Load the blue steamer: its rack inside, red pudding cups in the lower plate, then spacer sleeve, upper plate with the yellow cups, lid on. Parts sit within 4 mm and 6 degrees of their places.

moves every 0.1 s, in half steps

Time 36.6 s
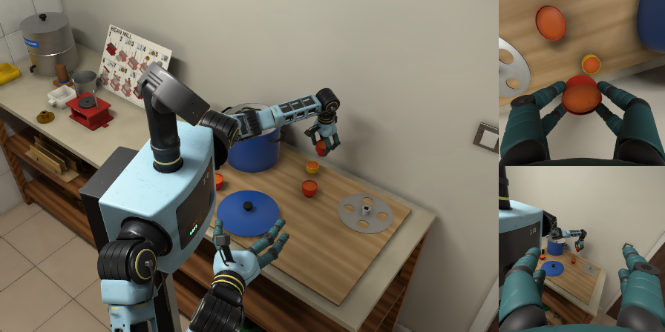C542 R497694416527510596593473476112t519434631i519566631m481566631r481434631e445754357 L565796613505599514441491580042t519528630i519470631m481472631r481528631e493746573

L446396526500450500500e473472527
L447398524502450501500e472460532
L454408522502456501500e476458530
L463424517502464501500e484462523
L476448511502476501500e490472515
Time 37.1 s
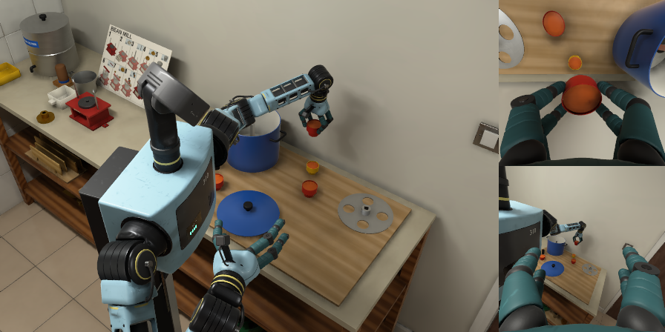C542 R497693416527510596593473476112t519434631i519566631m481566631r481434631e445754357 L555777618500599516419491558042t519528630i519470631m481472631r481528631e487739579

Le495482509
hold
L496496499
hold
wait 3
L496498499
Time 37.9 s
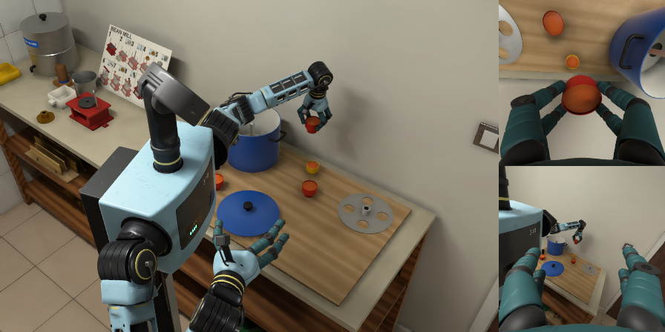C542 R497694416527510596593473476112t519434631i519566631m481566631r481434631e445754357 L554775619499599516417490555042t519528630i519470631m481472631r481528631e486737580

hold
hold
L496496499
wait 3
B497501500
B488504500
B476508500
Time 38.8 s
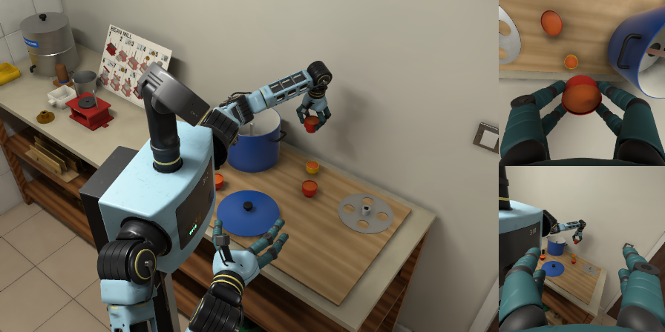C542 R496694417527510596593473476112t519434631i519566631m481566631r481434631e443754358 L553775620499599517417490555042t519528630i519470631m481472631r481528631e484737581

B463512500
B452515499
L488500506498500499500 B444518499
B439520499
B438521500
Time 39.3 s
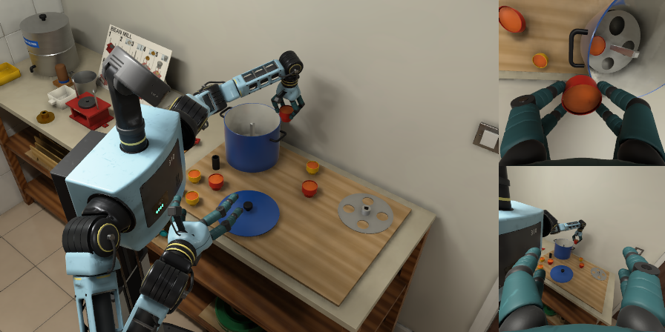C542 R471693436527510596593472476112t519434631i519566631m481566631r481434631e422754374 L529775639499599516417491555042t519528630i519470631m481472631r481528631e464737597

B439520500
B444518500
L501496496 B451516499
B461513500
B472509500
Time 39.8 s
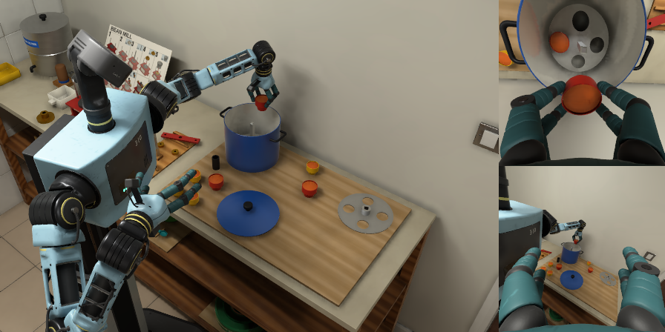C542 R451693452528510596593472476112t519434631i519566631m481566631r481434631e399754392 L509775655500599516417491556042t519528630i519470631m481472631r481528631e442737615

B485504500
hold
hold
hold
hold
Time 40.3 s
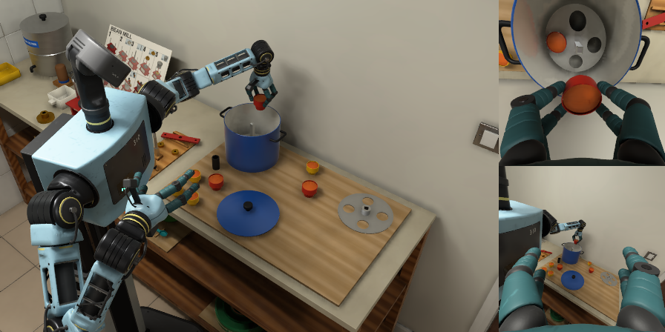C542 R450694452528510596593473476112t519434631i519566631m481566631r481434631e396754395 L508775655499599516417490556042t519528630i519470631m481472631r481528631e439737617

hold
hold
hold
hold
hold
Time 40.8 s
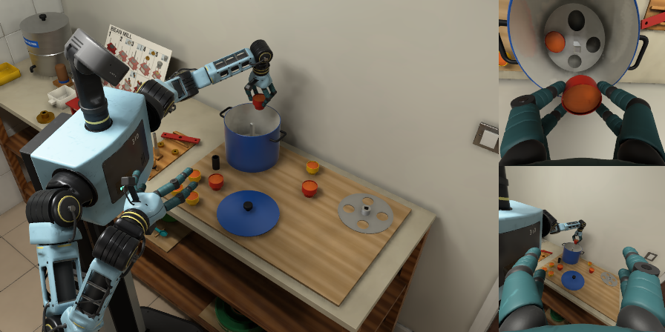C542 R449694453528510596593473476112t519434631i519566631m481566631r481434631e396754395 L507775656499599516417490556042t519528630i519470631m481472631r481528631e439737617

hold
hold
hold
L500518500
L506542499
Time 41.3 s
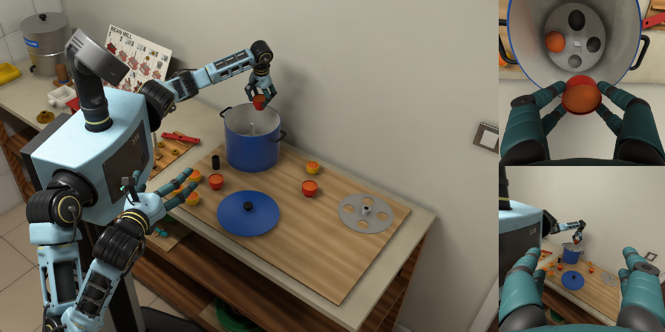C542 R449693453528510596593473476112t519434631i519566631m481566631r481434631e396754395 L507777656499599516417490556042t519528630i519470631m481472631r481528631e439737617

L507572498
L504594498
L500608500
L497614500
L497616500
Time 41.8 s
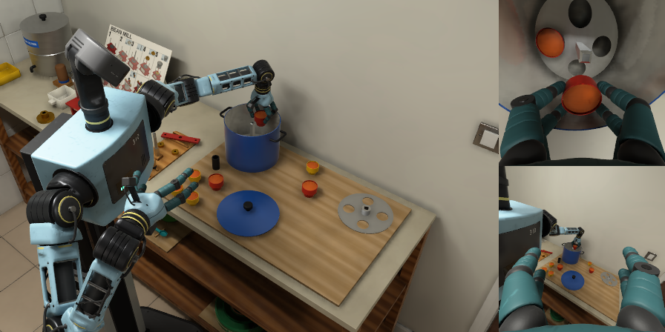C542 R449694453528510596593473476112t519434631i519566631m481566631r481434631e396754395 L508798657499599516417490555042t519528630i519470631m481472631r481528631e439741615

L498614499
L500604500
L500592500
L500572500
L497554500
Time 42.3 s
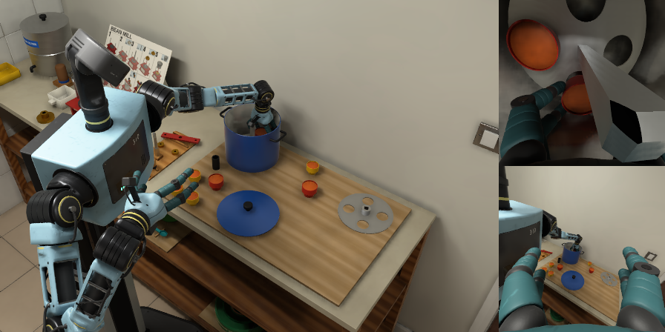C542 R449694453528510596593473476112t519434631i519566631m481566631r481434631e396754395 L509818657499599516417490556042t519528630i519470631m481472631r481528631e444746611

L497540500
L496532499
L497520498
hold
L498500499
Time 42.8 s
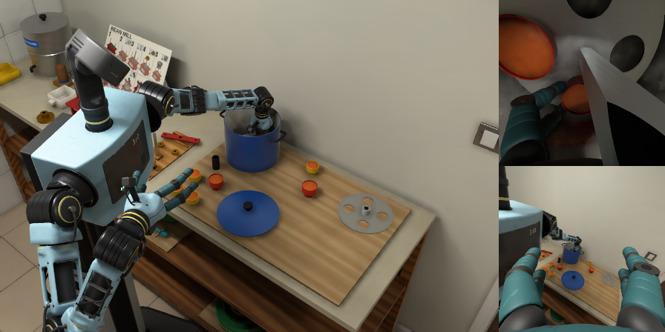C542 R449694453528510596593473476112t519434631i519566631m481566631r481434631e396754395 L508824657499599516417490556042t519528630i519470631m481472631r481528631e447747609

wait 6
L498498499
hold
hold
hold
L497496500t500496500i500507499m500506499r500494499
Lt500501500i500500501m500499500r500499500
Lt500502500i500498500m500498500r500502500
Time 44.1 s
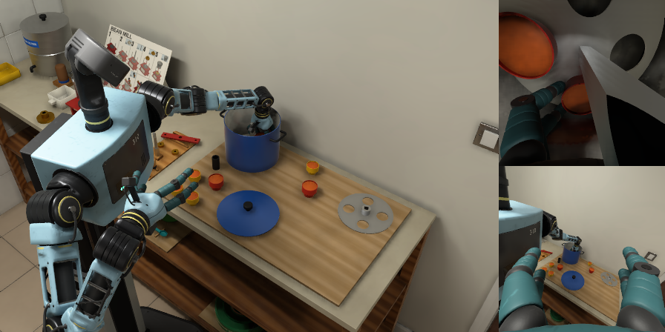C542 R449694453528510596593473476112t519434631i519566631m481566631r481434631e396754395 L509824657499599516417490556043t519529631i519469631m481471631r481529631e447747609

L498494499t500504500i500496500m500496500r500504500
L497480498
L495460496
L494428495i500500499r500502500e468488518
L494398495t500501500i500501500m500499500e464482523
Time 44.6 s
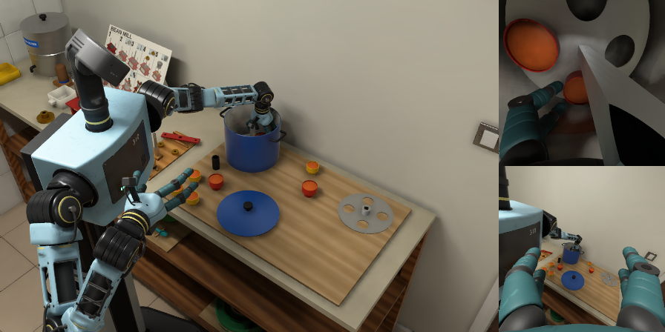C542 R449694453528510596593473476112t519434631i519566631m481566631r481434631e396754395 L509818657499599516417490556051t519533631i519466631m481467631r481532631e444746611

L494374495i500501500m500499500
L495362496500502500500i500500501r500501500
L500356490500506500500t499501500i500499500
L504364482499512502500
L512396469498524503500
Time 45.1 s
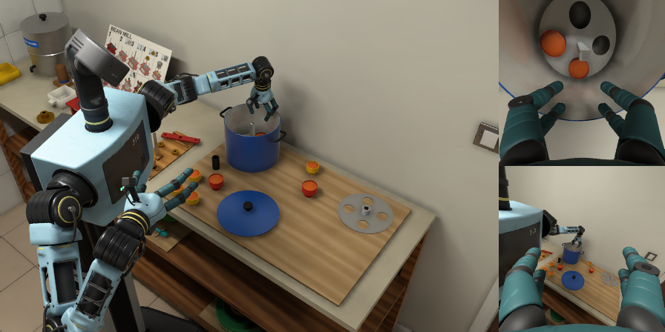C542 R449694453527510596593473476112t519434631i519566631m481566631r481434631e397754395 L509788655501599516420491559052t518534631i519466631m481467631r481533631e438740616

L522436456495536503500
L530470450493544505500
L533486445493548505500
L532494446495550503500
L532496444496550502500
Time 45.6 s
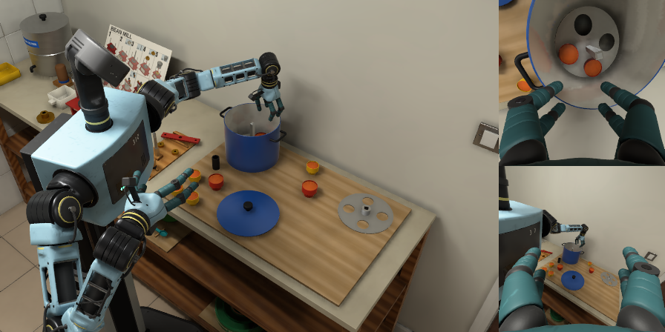C542 R449694453528510596593473476112t519434631i519566631m481566631r481434631e397754395 L515783645501599513440491580052t518534631i519466631m481467631r481533631e441736617

L532498444494548501500
L532498444494548501500
L532496446494548501500
L532498446494550501500
L532498446496550499500
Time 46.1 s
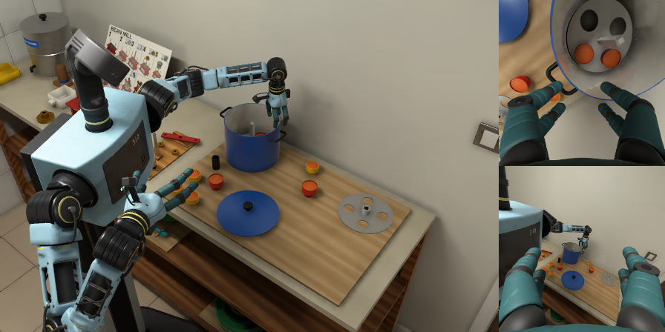C542 R449694453528510596593473476112t519434631i519566631m481566631r481434631e396754395 L523783633504600508476493597052t518534631i519466631m481467631r481533631e445734617

L533498445496548499500
L532500444498548499500
L532506444497548498500
L531514445497550498500
L532520446497550498500e527494491
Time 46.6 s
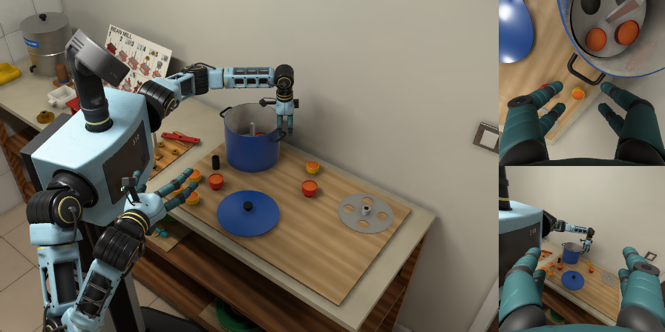C542 R449694453528510596593473476112t519434631i519566631m481566631r481434631e396754395 L531784621507600504512495599052t518534631i519466631m481467631r481533631e449730617

L532530446497548498500e531496489
L533538445497548498500e531506484
L533546445498548496500
L533550445498550496500
L533552445499550494500
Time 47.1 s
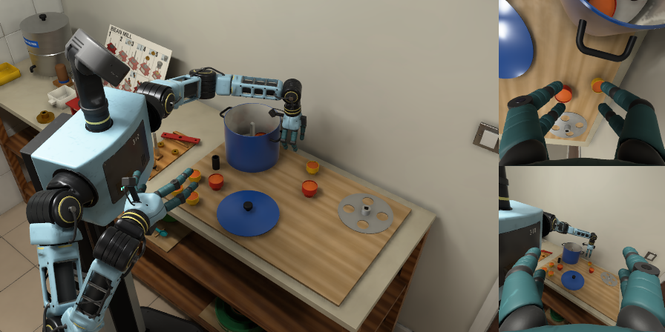C542 R449694453528510596593473476112t519434631i519566631m481566631r481434631e396754395 L538794610509600500546496589052t518534631i519466631m481467631r481533631e456732614

L533552445499548494500
L533550445499548494500
L533552445499548494500
L533552445499548494500
L532552444501548493500
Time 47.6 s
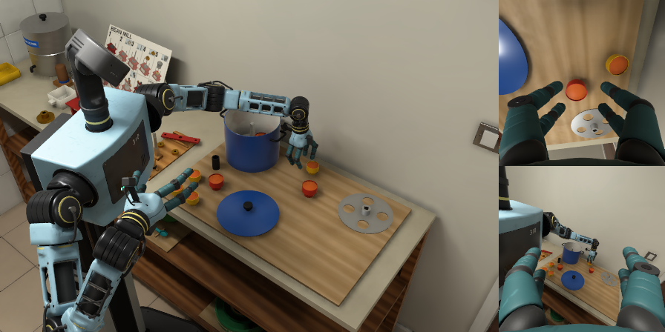C542 R449694453528510596593473476112t519434631i519566631m481566631r481434631e396754395 L545804599511599496571495570052t518534631i519466631m481467631r481533631e463740606

L531550445501548493500
L531548448502546491500
L526540457501538493500
L519530466502530494500
L509516479
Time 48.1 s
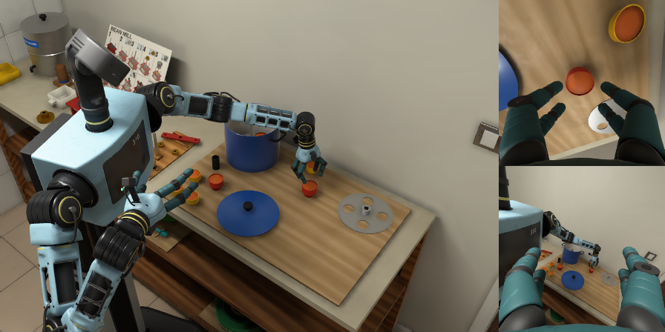C542 R449694453528510596593473476112t519434631i519566631m481566631r481434631e396754395 L552814589514599493590490543052t518534631i519466631m481467631r481533631e469745597

L502506491501508498500
hold
hold
hold
hold
L498512499t500504500i500496500m500495500r500505500
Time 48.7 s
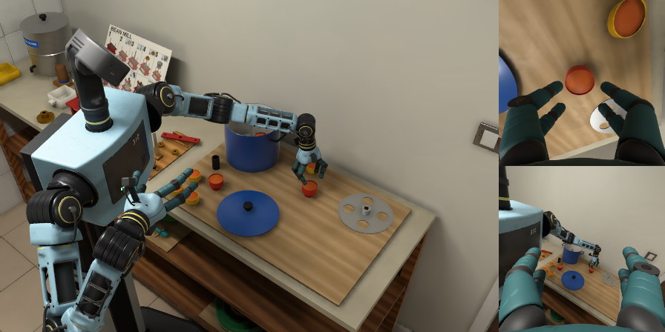C542 R449694453528510596593473476112t519434631i519566631m481566631r481434631e396754395 L552815588514599493590490542052t518534631i519466631m481467631r481534631e469745596

L498528499
L498546499r500504500
L497554500
L497552500498500499500
L497544500
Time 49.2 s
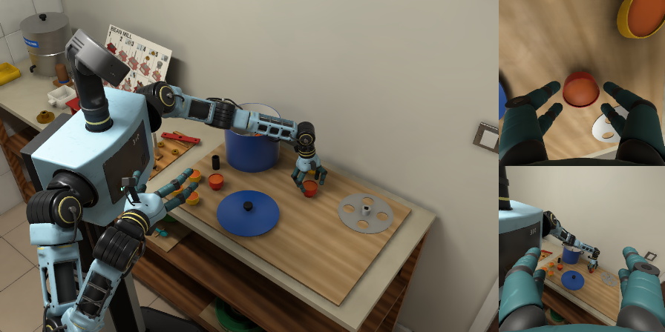C542 R449694453528510596593473476112t519434631i519566631m481566631r481434631e396754395 L552824588514599492590490542059t518538631i519462631m481462631r481538631e471747591

L497528500
hold
hold
hold
Lt500495500i500505500m500505500r500495500
hold
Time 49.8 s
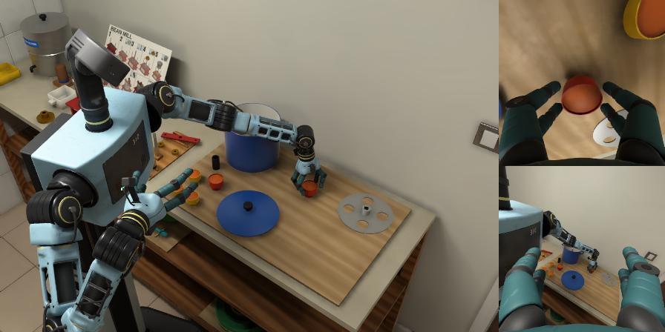C542 R449694453528510596593473476112t519434631i519566631m481566631r481434631e396754395 L552828588514599492590490542058t518537631i519463631m481463631r481537631e472748589

Lt500495500i500505500m500505500r500495500
Lt500495500i500505500m500505500r500495500
Lt500495500i500505500m500505500r500495500
Lt500495500i500505500m500505500r500495500
Lt500501500i500500501m500505500r500495500
Lt500498500i500505500
Lt500494499i500510498m500509498r500491498
Lt500490498i500515497m500513497r500487497
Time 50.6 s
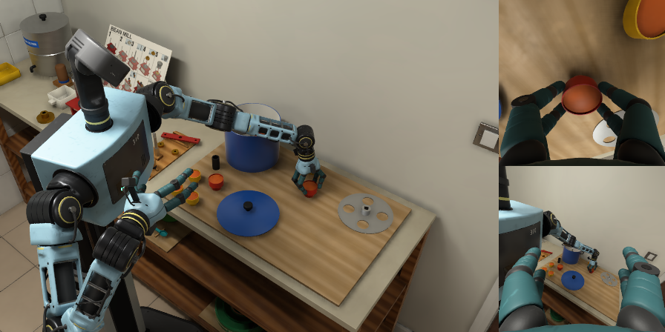C542 R449694453528510596593473476112t519434631i519566631m481566631r481434631e396754395 L552828588514599492590490542044t518530631i519470631m481470631r481530631e472748589

L497496498i500513497r500487497
L496478499
L493456502
L480428512502508501500i500513497
L463408524502516501500e459472567
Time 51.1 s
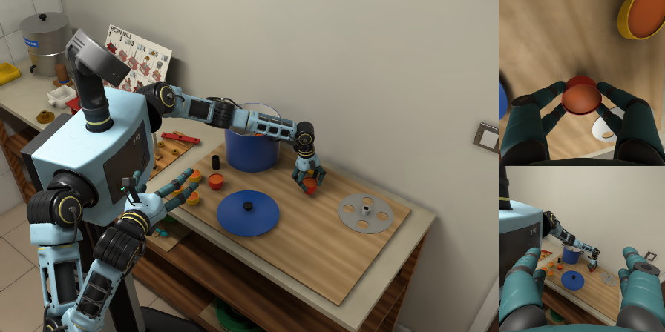C542 R449694453528510596593473476112t519434631i519566631m481566631r481434631e396754395 L552824588515599492590490542042t518528630i519470631m481471631r481529631e470747594

L442396541500526503500
L428392553500532503500
L419392561500536503500
L416392558500538503500e436394587
L419396551500538503500e435406569
